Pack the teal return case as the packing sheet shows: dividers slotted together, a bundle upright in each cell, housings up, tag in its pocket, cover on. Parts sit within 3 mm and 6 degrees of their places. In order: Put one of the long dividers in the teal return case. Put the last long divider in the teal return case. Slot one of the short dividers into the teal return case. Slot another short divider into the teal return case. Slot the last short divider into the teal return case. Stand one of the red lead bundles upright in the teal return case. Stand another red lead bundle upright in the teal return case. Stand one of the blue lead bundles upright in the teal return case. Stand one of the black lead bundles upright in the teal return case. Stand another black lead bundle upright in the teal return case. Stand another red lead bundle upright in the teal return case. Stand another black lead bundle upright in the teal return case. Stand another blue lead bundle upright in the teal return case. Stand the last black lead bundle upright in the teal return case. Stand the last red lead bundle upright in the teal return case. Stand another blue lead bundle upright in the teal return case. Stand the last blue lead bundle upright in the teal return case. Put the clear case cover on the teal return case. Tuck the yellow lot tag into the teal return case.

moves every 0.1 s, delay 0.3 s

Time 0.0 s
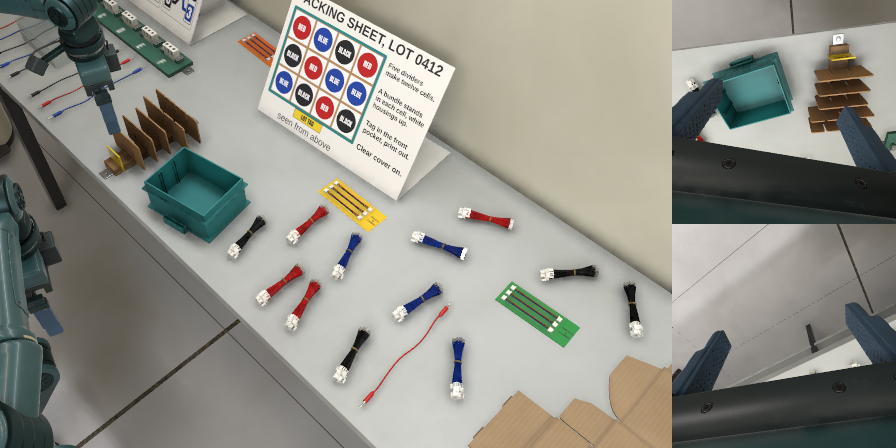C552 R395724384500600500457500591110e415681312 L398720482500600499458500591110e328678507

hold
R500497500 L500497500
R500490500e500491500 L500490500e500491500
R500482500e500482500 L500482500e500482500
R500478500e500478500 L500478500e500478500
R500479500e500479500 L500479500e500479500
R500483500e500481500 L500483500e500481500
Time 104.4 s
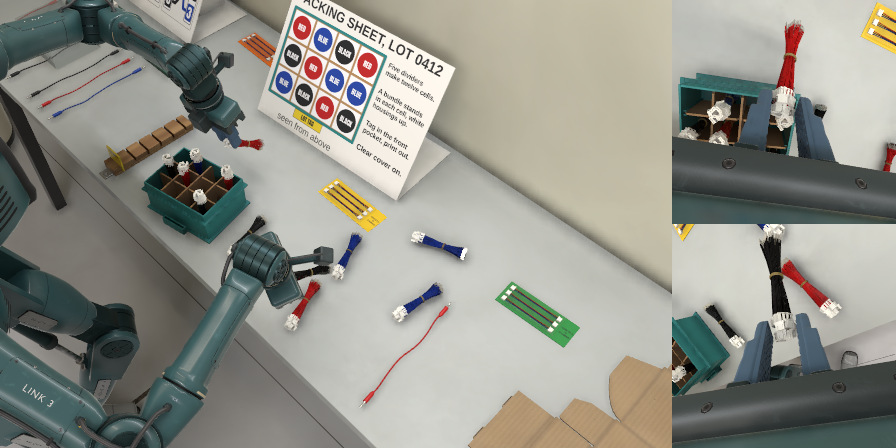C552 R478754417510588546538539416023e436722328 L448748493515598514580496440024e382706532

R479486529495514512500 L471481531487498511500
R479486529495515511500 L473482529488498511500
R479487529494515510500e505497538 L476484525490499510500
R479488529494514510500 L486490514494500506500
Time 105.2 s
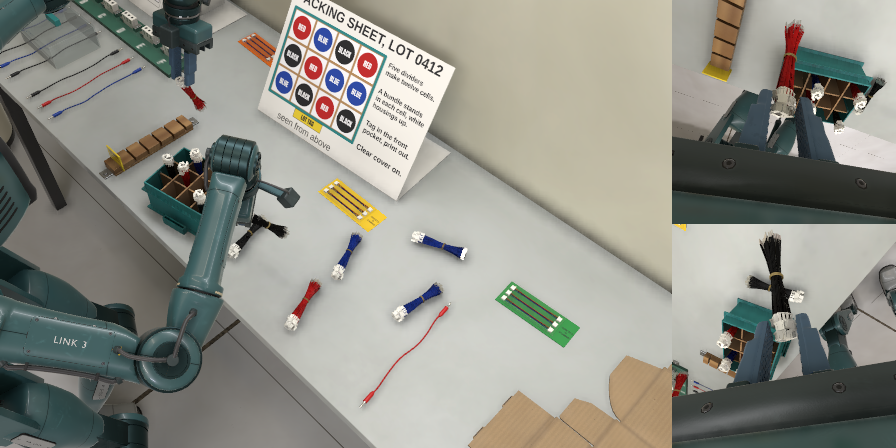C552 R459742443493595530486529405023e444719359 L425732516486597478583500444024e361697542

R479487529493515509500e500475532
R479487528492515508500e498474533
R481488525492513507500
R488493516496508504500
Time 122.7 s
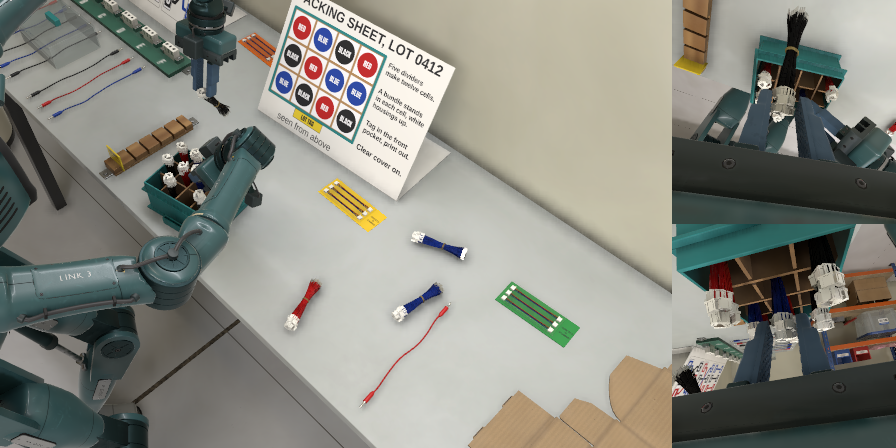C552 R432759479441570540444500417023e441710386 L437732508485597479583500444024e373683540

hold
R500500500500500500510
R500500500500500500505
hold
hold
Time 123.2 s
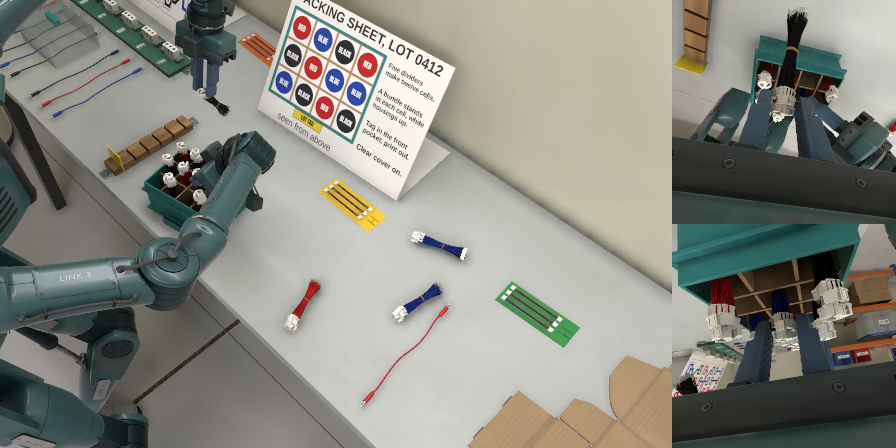C552 R432761479441570540444500417023e441711386 L437732508485597479583500444024e373683540

R500494500 L502500492
R500483501 L506500479
R502478498501500499500 L509500470
R505480492502501497500 L509500467e517497492
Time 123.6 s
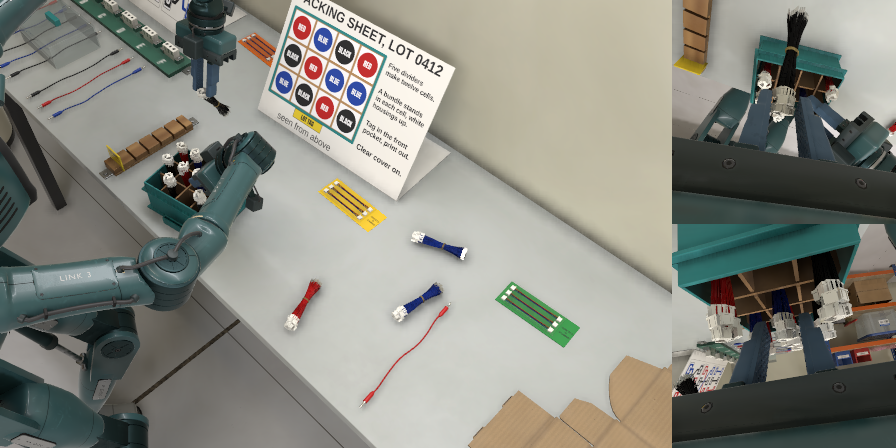C552 R432761479441570540444500417028e441711386 L437732508485597479583500444024e373683540

R512487482503502493531 L507500474e512496494
R520495469506502488500 L503499488
R525502462507502485500
R526505460507502484500
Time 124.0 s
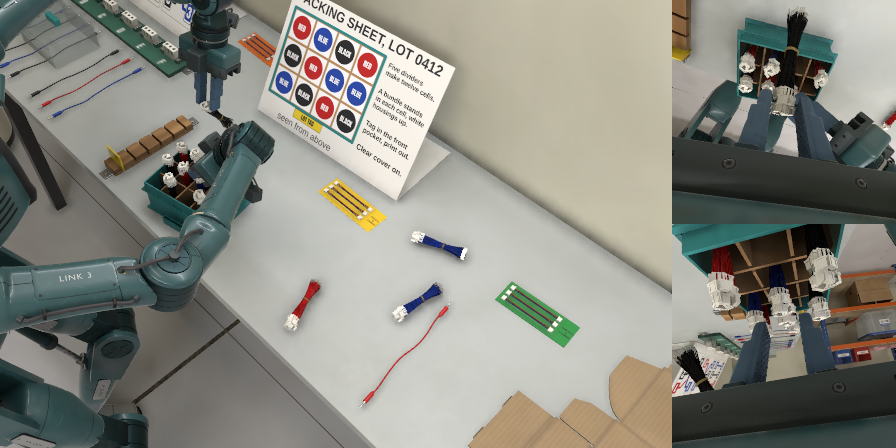C552 R433753478443571541444503417028e444708382 L441732497485597479583500444024e379683537

R526506460506501483500
R526507459506501483500
R526507460505502484500
R526508460505502484500
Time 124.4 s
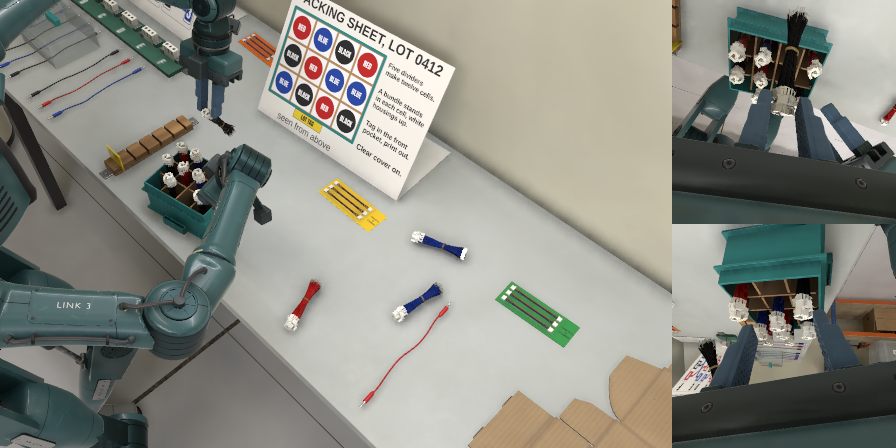C552 R442752465458576549443520420053e449706361 L441732494485597479583500444024e381682536

R527508460504502483500
R527508459503502483500
R526507459503501483500
R526508459503502483500
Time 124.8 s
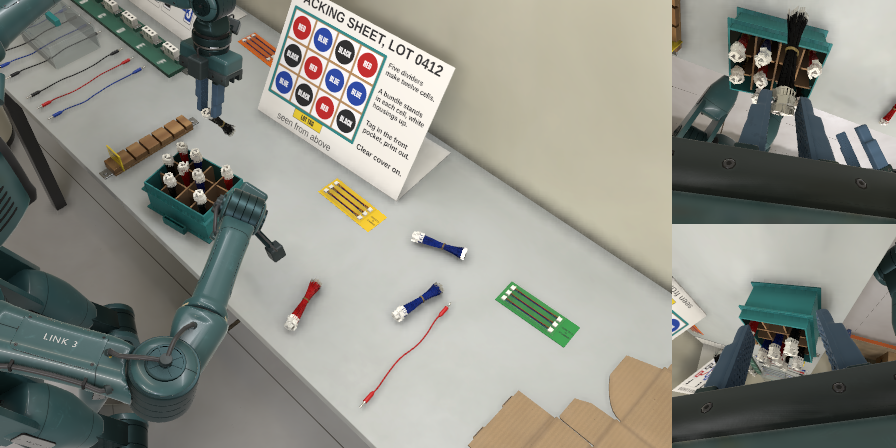C552 R455756445482579558450544425059e447704339 L441732494485597479583500444024e381682536

R526508460502502483500
R526508460501502482500
R525507461501502483500
R523507463501502484500
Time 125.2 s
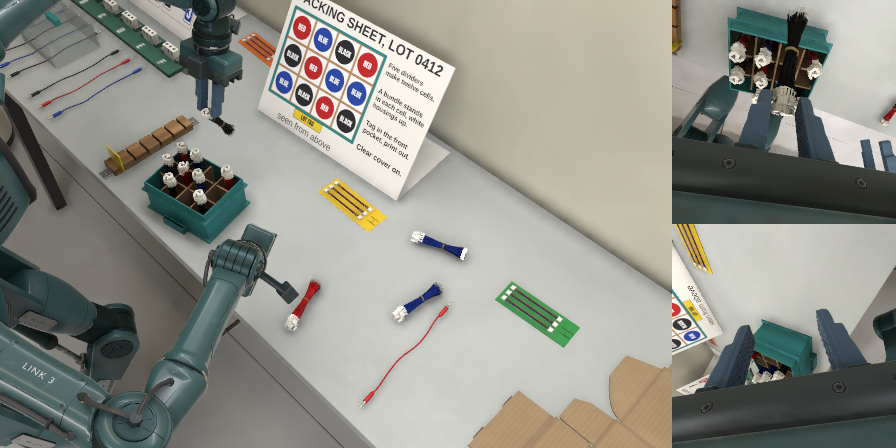C552 R467759427505578563462560429059e441704321 L441732494485597479583500444024e381682536

R517505473497494482500
R508502488491479476500e497493494
R502500498486469472500e503490500
R501500500485467470500
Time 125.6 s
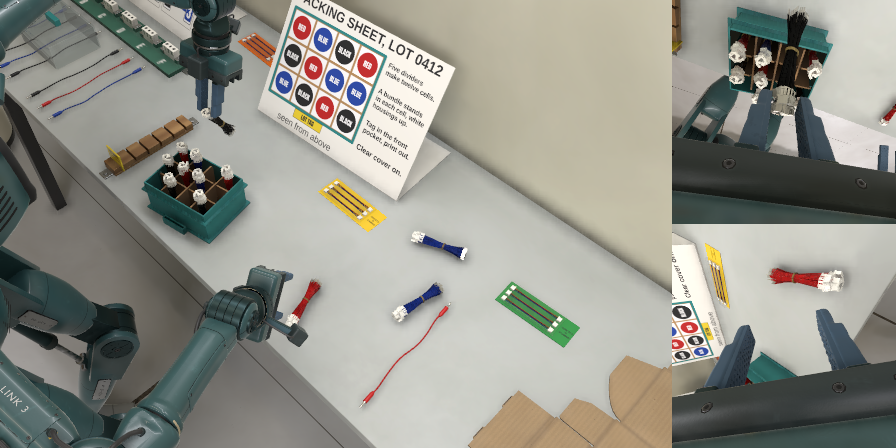C552 R478763410527572564477569432059e432704308 L441732494485597479583500444024e381682536

R500500500485466470500e504489501
R499500500485466470500
R500499501485466470500 L500500500
R500500501485466471500e506488505
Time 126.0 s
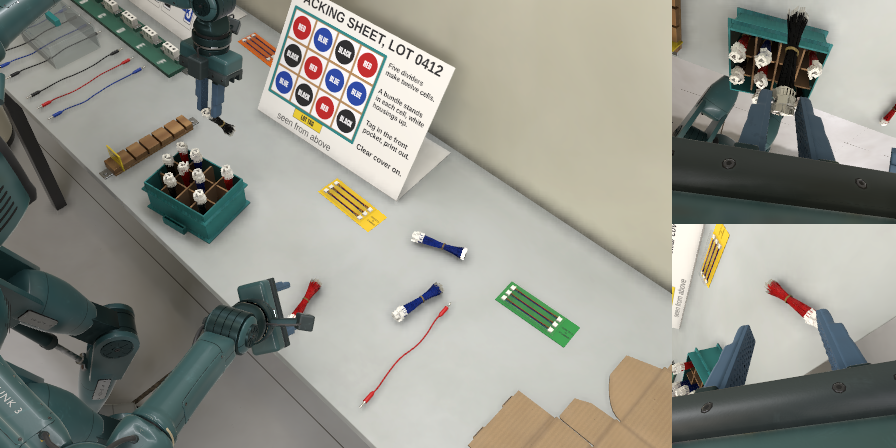C552 R480763407531571564533555423059e432701307 L441732494485597479583500444024e381682536

R500500500488474477500
R500500500494488489500
hold
R501500500500500500500
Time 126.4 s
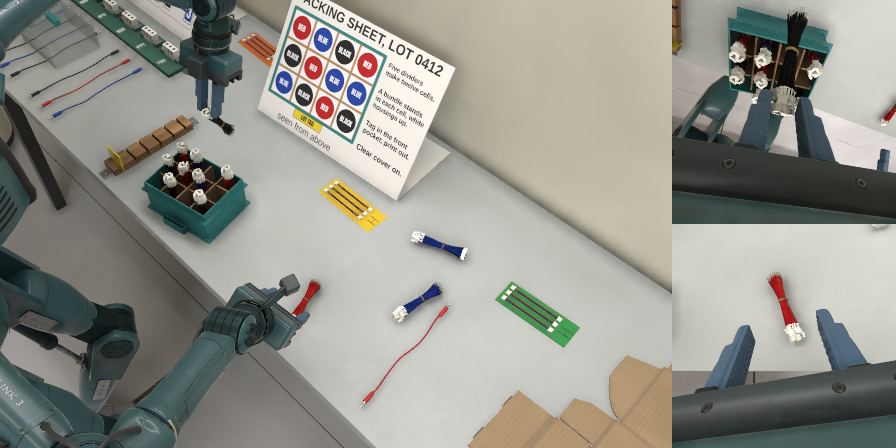C552 R480763407530571564584511448059e434695308 L441732494485597479583500444024e381682536

hold
hold
R499515506501500500478 L499502494494499504500
R498530511501501500500 L498505489488499508500
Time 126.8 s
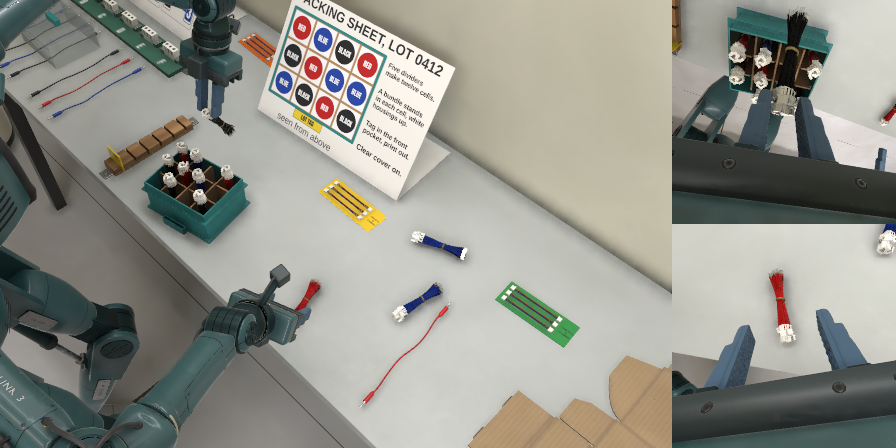C552 R480763407531571563590500457059e434694308 L441732494485597479583500444024e381682536

R499537510 L498507488486500509500
R500534505 L497507489486501509500
R500529501 L496508491486500510500
R500522500500500501476 L497509493487500510500
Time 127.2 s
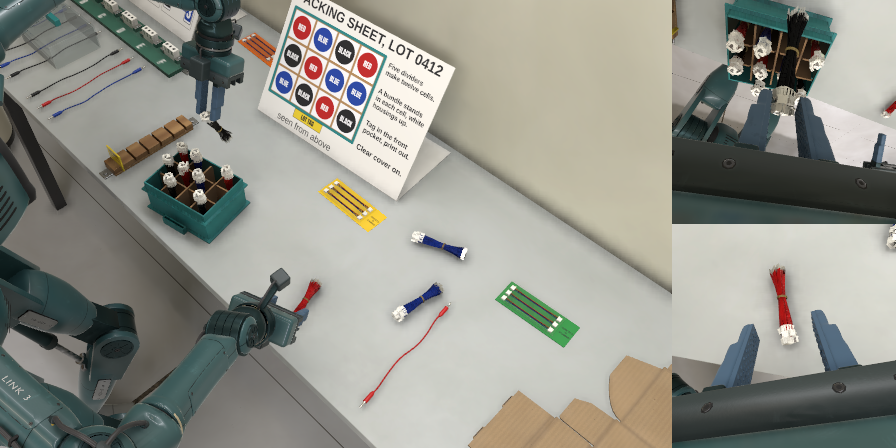C552 R480770410531570564590500456046e436699311 L441733491480593470583500445024e382684535

R500511500 L498512496488500508500
R500503499 L499516497490500507500
L499522499494500504500
L500528499
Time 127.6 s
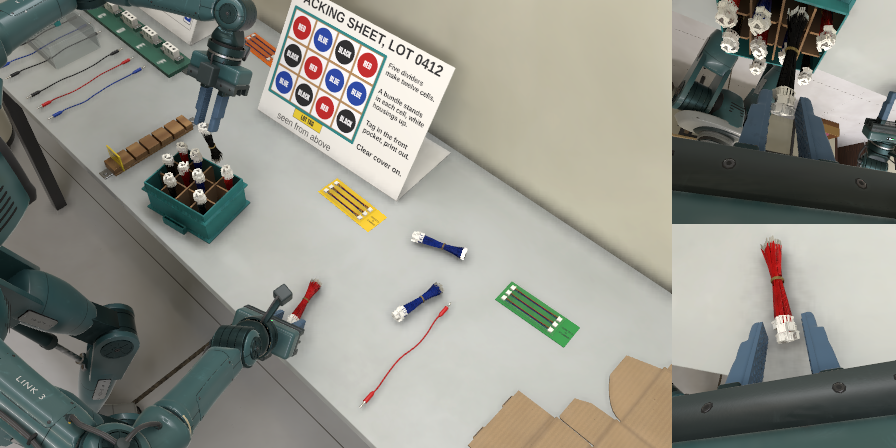C552 R480783411531570564590501456029e436707315 L440737487467581452583500444024e385690533

L500531500e502510497
R500501500 L500532500e502508497
Re501499501 L500531500
L500528500
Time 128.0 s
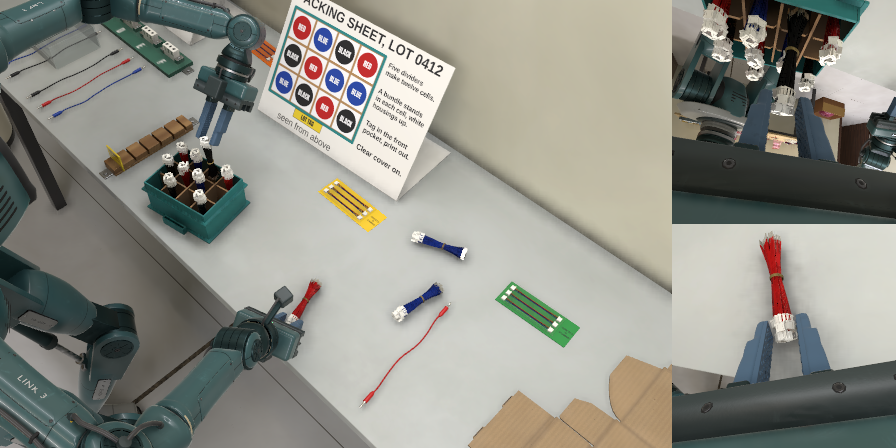C552 R480783411531570564590501456023e436707315 L439745487462573444583500444024e387696531

L500517501
L500505500
hold
hold
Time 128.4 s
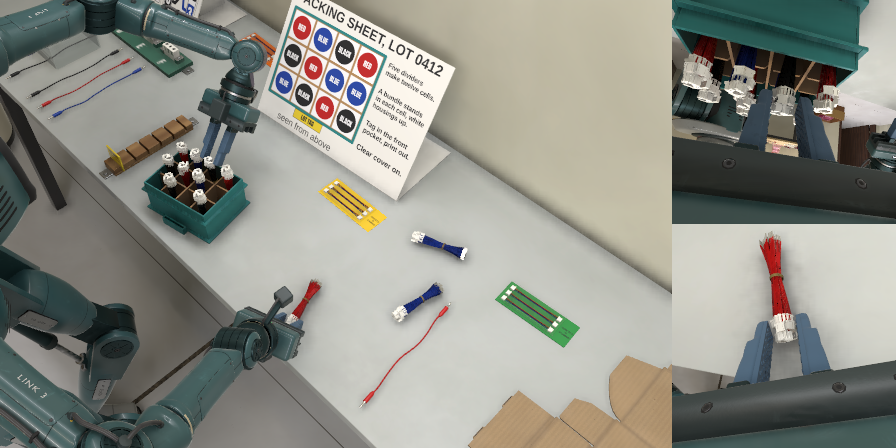C552 R480783411531570564590501456023e436707315 L439758487462574444583500444024e388701530

L501500500500500500500
hold
hold
L500500500
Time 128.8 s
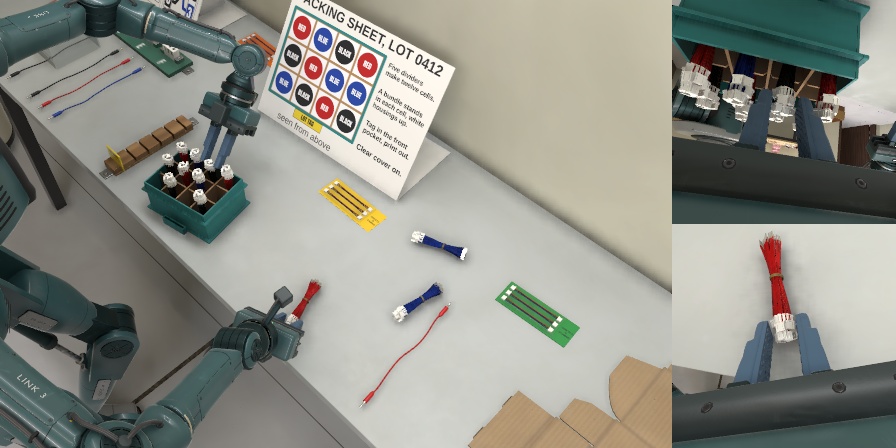C552 R480783411531570564590501456023e436707315 L439760487462573444583500444024e388701529

L500500500500500500500
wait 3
L500500500500500500510
L500500500500500500505
hold
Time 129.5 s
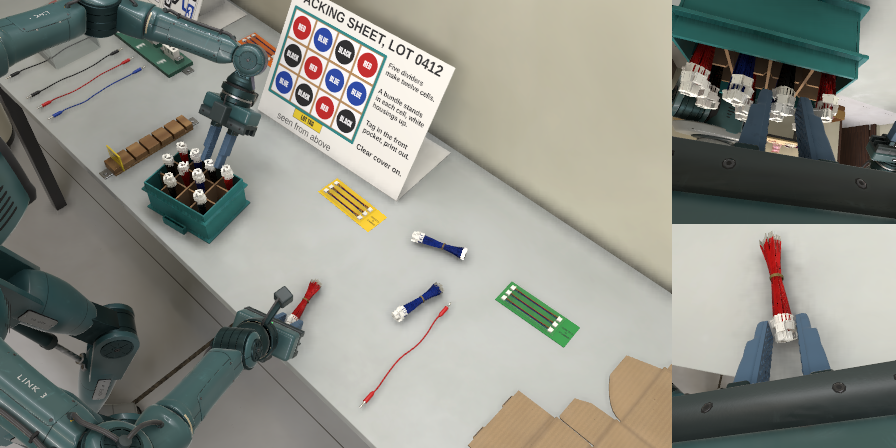C552 R480783411531570564590501456023e436707315 L439760487462573444583500444024e388701529

hold
R500498500 L500498500
R500487500 L500490500501500499500
R499473499 L500480500
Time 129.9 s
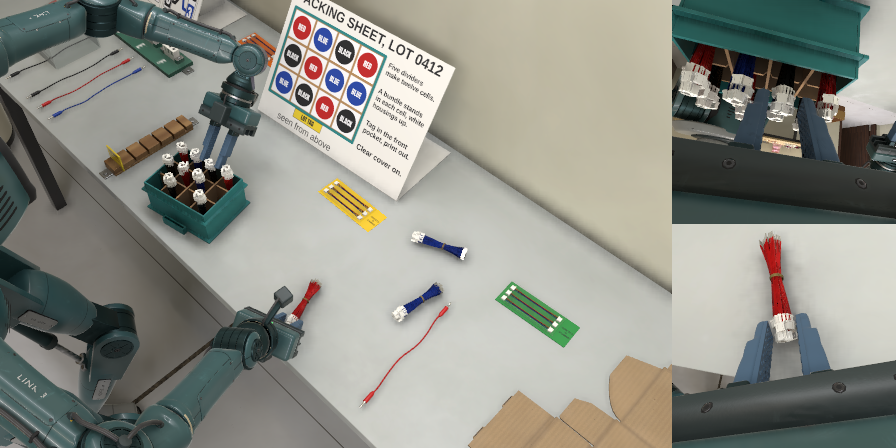C552 R480783411531570564590501456023e436707315 L439760487462573444583500444029e388701529

R496464493 L500474502504500497500
R493461487 L499472504508500495500
R489461481501500500500 L497470508511500492500
R486464476e480477473 L494470513513500490500e481475514
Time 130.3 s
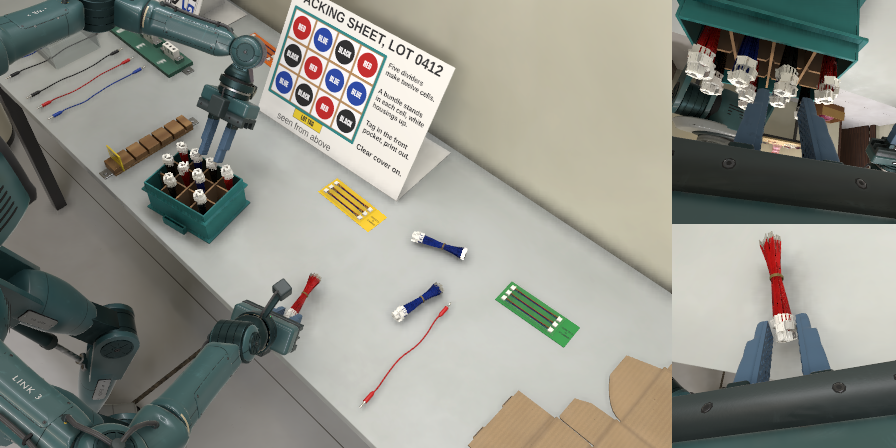C552 R479775410531571564590501456023e436704313 L439754487463575445583500444029e388699530

R485466472e475478471 L491471517515500490500
R484470471e471481471 L488474520515500490500
R484475471 L487478523514500490500
R486480476 L487483522512500492500
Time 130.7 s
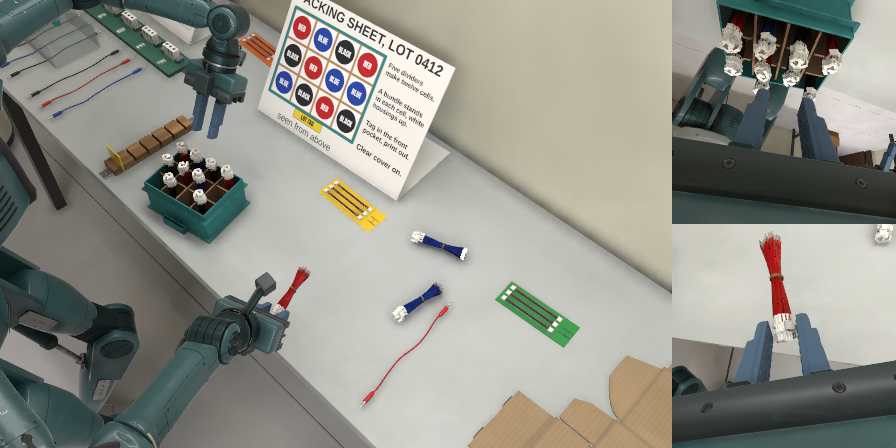C552 R475759401531570564590501456023e429694302 L437741491473588460583499444029e381690535

R493489487 L492491513507500496500
hold
R501501500 L501500500
hold
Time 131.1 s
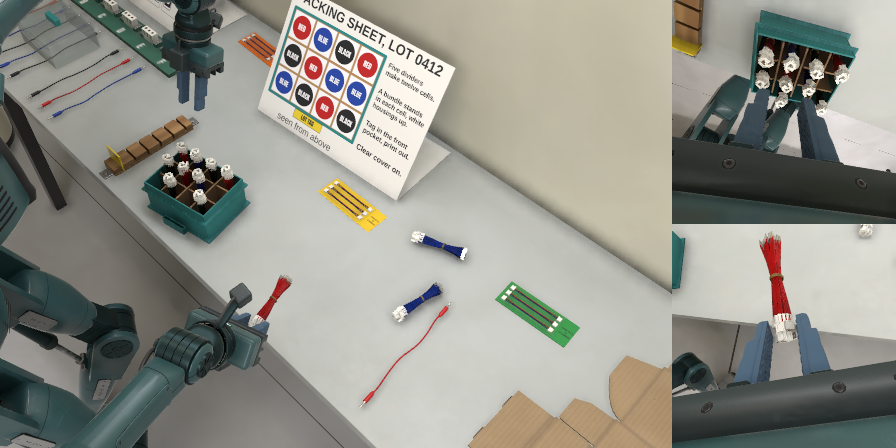C552 R469749390531570564590501456023e416688291 L432733500485596477583499444029e371683540

hold
hold
hold
R500500499
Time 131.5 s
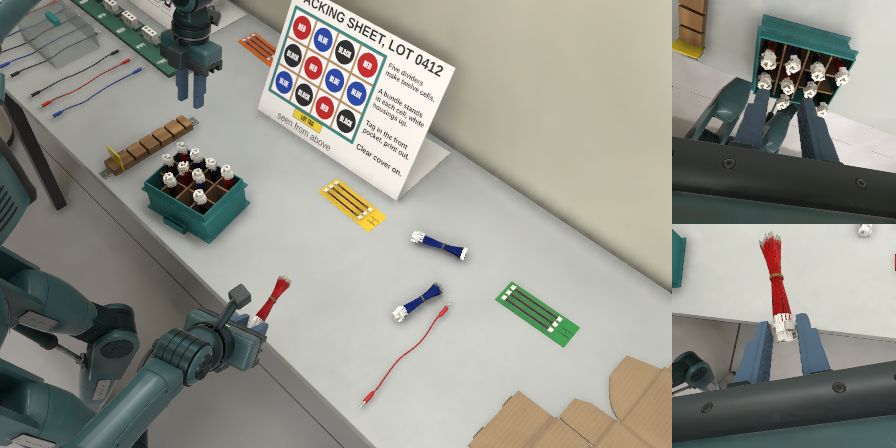C552 R468748389531570564590501456023e415688290 L432732500486597479583500444029e370683541

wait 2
R499499502500501501500 L502501500500501499531
R492497512500505507500 L511506497499505494500
R484494523499508512500 L521511494499509488500
R481492528497510515500 L526513494499510486500
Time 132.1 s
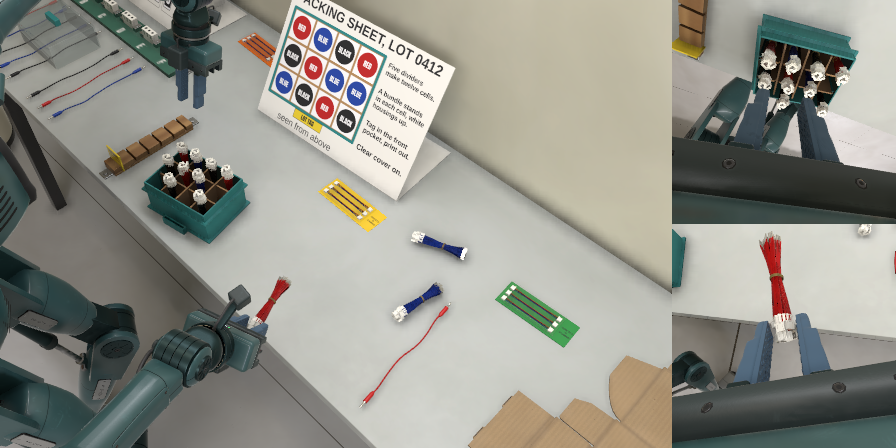C552 R468748389531570564590501456023e415688290 L432732500486597479583500444029e370683541

R480491529497510516500 L527513494499511485500
R479492529498511516500 L527513493500511485500
R479492529497511515500 L527513493501511485500
R479491529497511515500e528492530 L527512493502511485500
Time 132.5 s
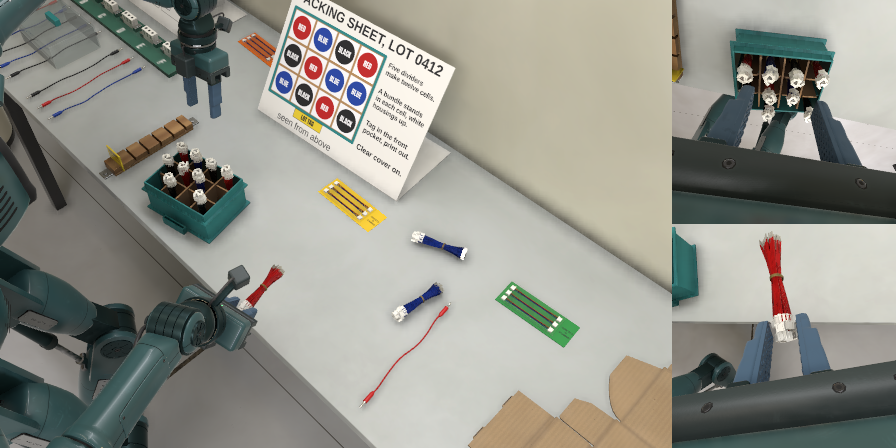C552 R463746397526576559583513446023e422687295 L439736499497598478576488436060e372685540

R479491529496512515500e527490533 L527512494502510485500
R479491529496513514500e525491535 L526512494502510485500
R478491529496513514500 L526513493503510486500e506506497
R479490529495513514500 L527511493504510485500e508502496
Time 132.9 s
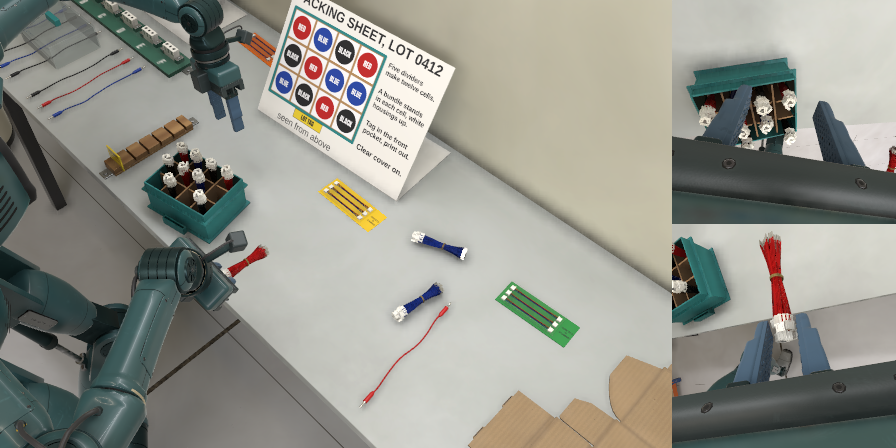C552 R454743408517583553571527434023e434685306 L450741496513597479561475425060e374688539

R479491529494513513500 L527511493504510485500
R479492529494513512500 L526513494505510486500
R479491529494513512500 L526512494505509485500
R479491529494513512500 L526512493506509485500
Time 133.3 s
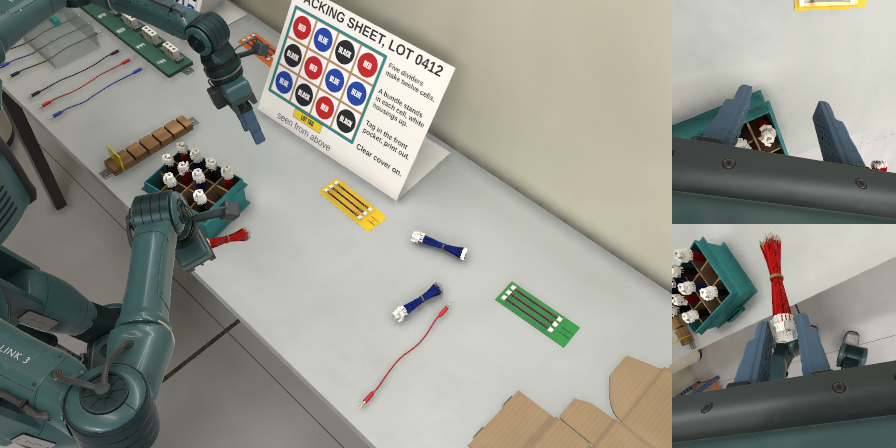C552 R444738422507590543546535419023e444680323 L464747493533592480539467414060e378691537

R479490529494514511500 L526512494507509485500
R479490528493514511500 L526512494507509486500
R479490528492514511500 L526511494507508486500
R479491528492514510500 L526511494508507485500
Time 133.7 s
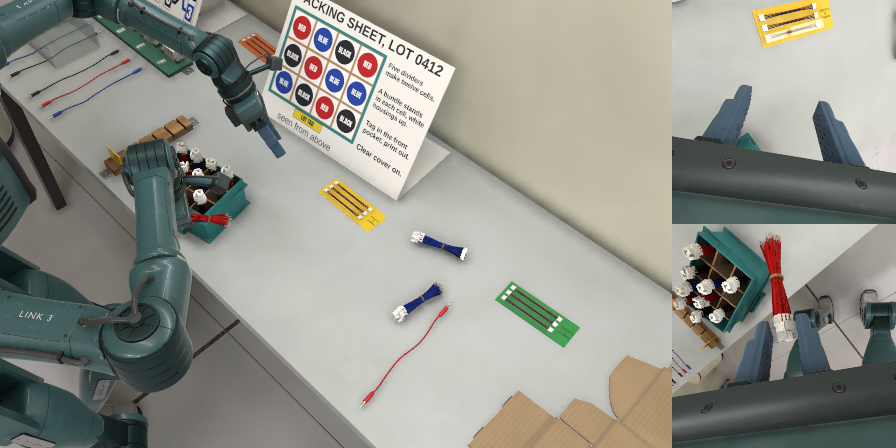C552 R434735435497594533523533408023e450677342 L475753490550585481519468407060e382695535

R479490529492514510500 L526511493509507485500
R479490529491514509500 L525511494509507486500
R480491528491513508500 L525511494509507486500
R480491527491513508500 L525511494510506486500
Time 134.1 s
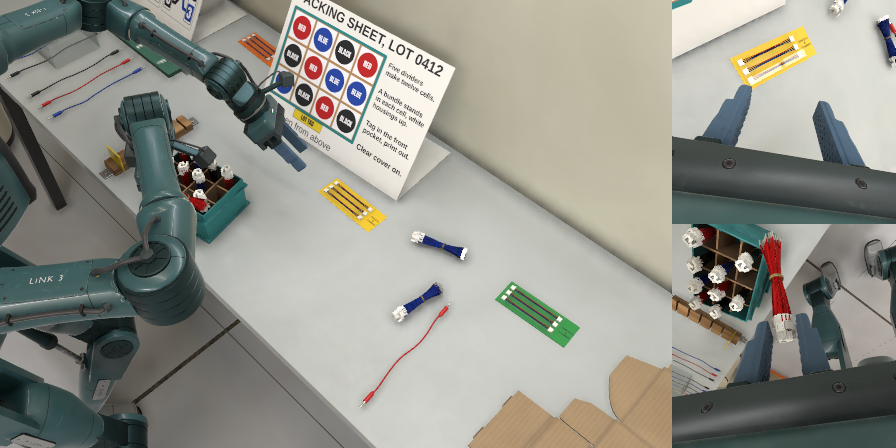C552 R424730447488597522497522403023e451674361 L487758488564575483500478403060e386700531

R482491525491513507500 L524510495509505487500
R488494516495508504500 L514506497506503492500
hold
L501500500
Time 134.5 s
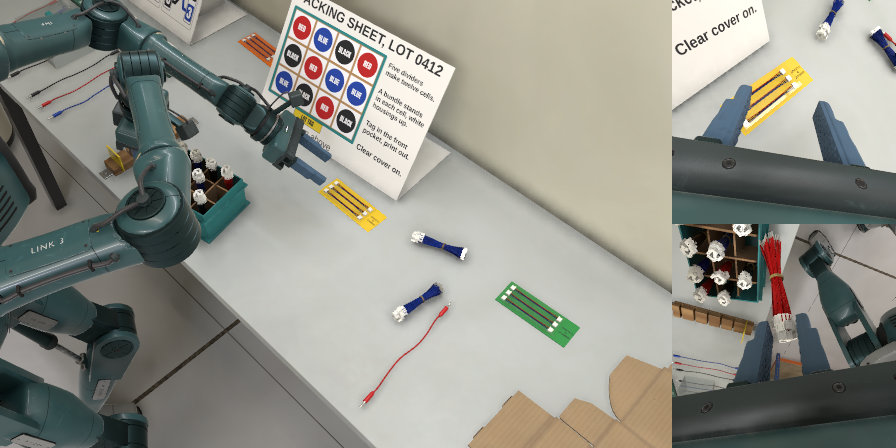C552 R415726459478597512475506403023e447672379 L498763485577562486486494401060e391707525

hold
L500500500
R500500500499500500500
hold
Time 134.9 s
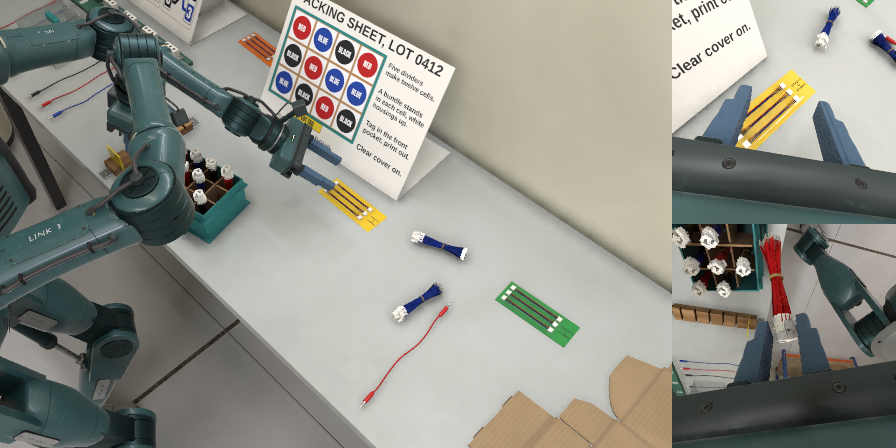C552 R412725463476597509468501405023e445671385 L502765484581557487483501401060e393711523

B503502495
B511508482
B522516465
B532522450
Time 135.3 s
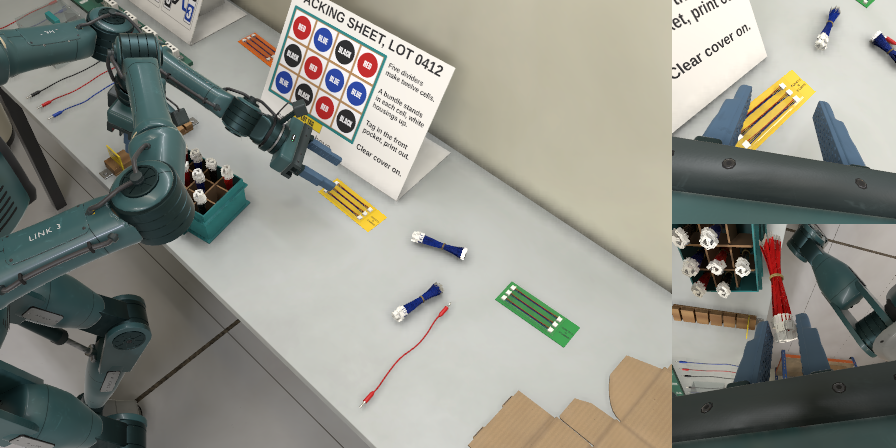C552 R412725463476597508468500405023e445671385 L502765484581557487484500401060e393711523

R502501501500500501500 B537525441
B537526441
B533523448
B524517461
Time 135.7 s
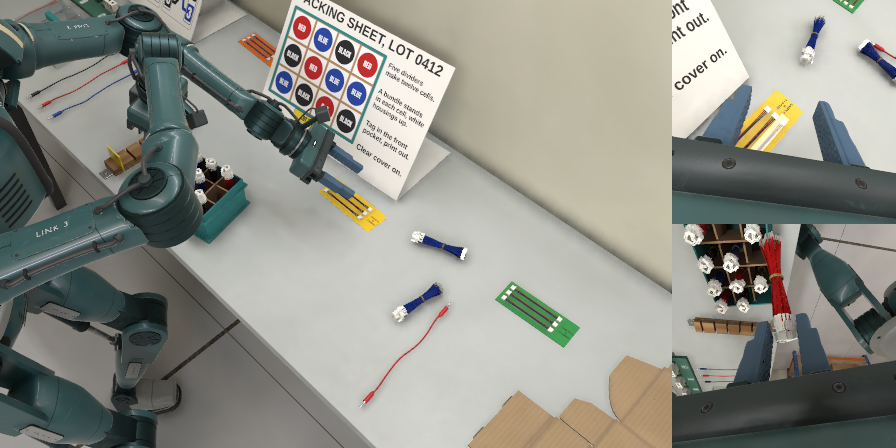C552 R424725465477597510459500409023e449671384 L515764477579557479474500403060e410711526

B513509478
hold
hold
hold
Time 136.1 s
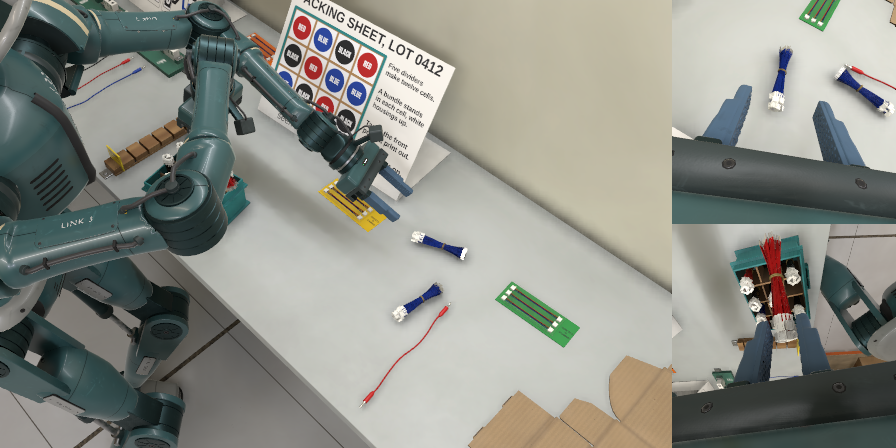C552 R444725465478596514445500417023e456671381 L536765463575557467459500409060e440711527

hold
hold
hold
R489500504504500506500 L510512499500500500478
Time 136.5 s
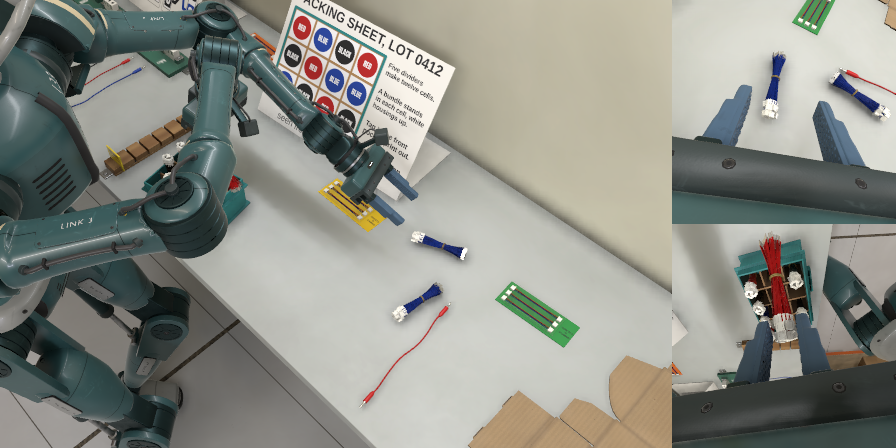C552 R445725464478597514444500417023e456671380 L537764461575557466458500409060e442711527

R479501508509500513500 L518526497
R477503509511500515500 L516533497501501500500
R477503509511500515500 L509532499
R476504510510500515500 L504528500
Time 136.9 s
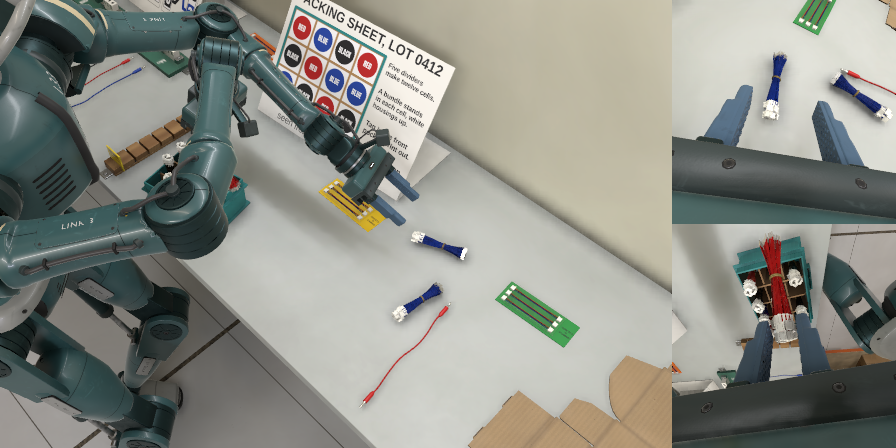C552 R444725465477596515444500417023e456672380 L538765461575557466458500409059e443711525

R478507509510500515500 L501522500500500501476
R483513506510500514500 L500512500
R487519504509500512500
R493526502505500507500
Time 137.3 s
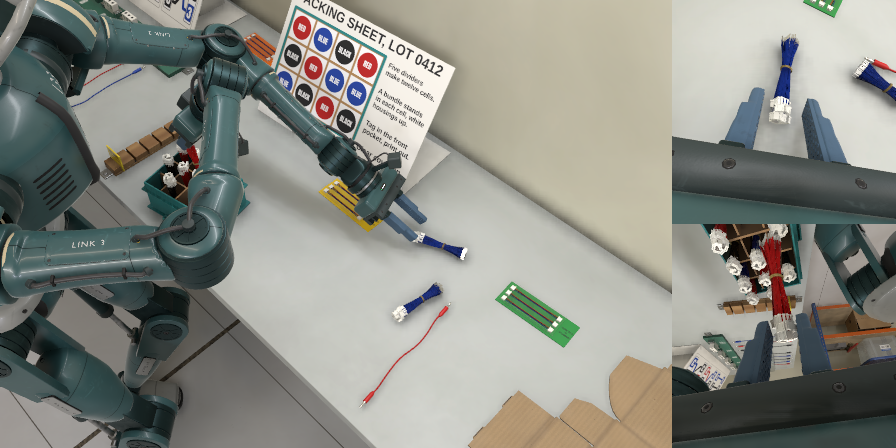C552 R434726469457585529444500417023e458684376 L544779460574557466457501410038e445717516

R498532501
R501533500
R500534499
R500535499
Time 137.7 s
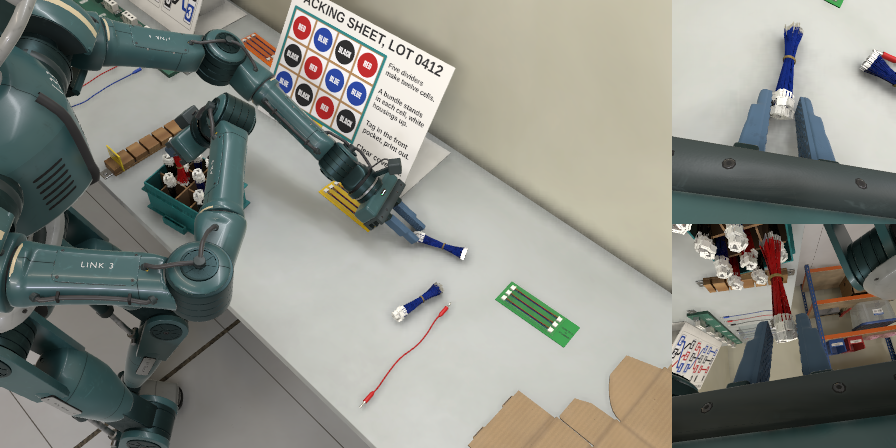C552 R427732471441570540444500417023e457698373 L544783460574558466457501410024e446718514

R500534500
R501533500
R500530499
R500518499
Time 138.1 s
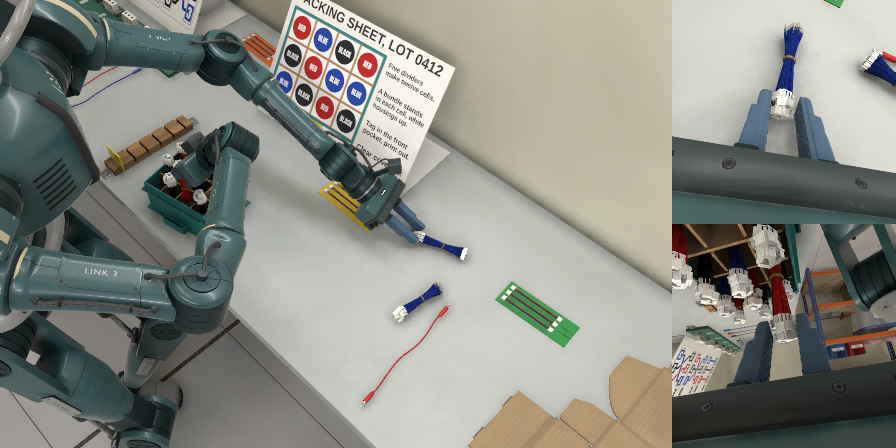C552 R427749471441570541444500417023e455706373 L544783460574558466457501410024e446718514

R500506500499500500500
hold
hold
R501500500500500500510
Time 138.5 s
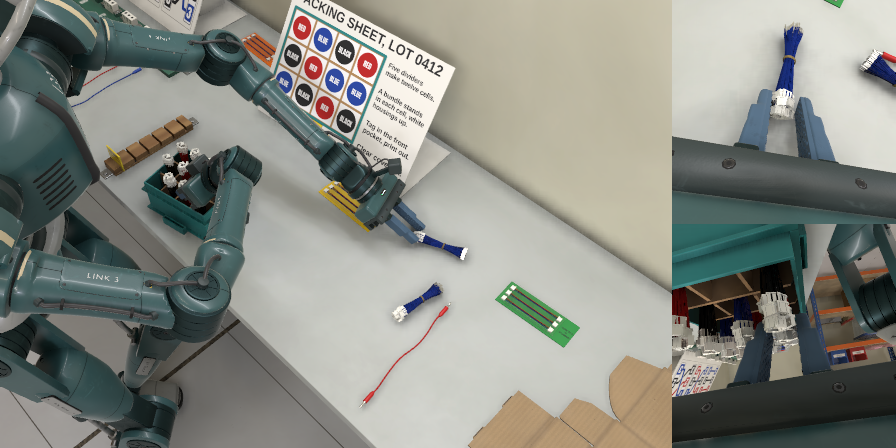C552 R427761471441570541444501417023e453712374 L544783460574558466457501410024e446718514

R501500500500500500505
R500500500
hold
R500498500 L500499500
